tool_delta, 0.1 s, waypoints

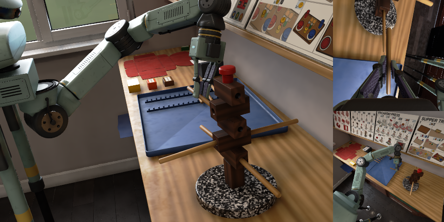R 47 363 949, -27 92 -27, -89 -35 -30, 10. Base. Camera 564, -5 39 92, 99 13 0

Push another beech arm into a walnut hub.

R530506506502500501490 B500500500
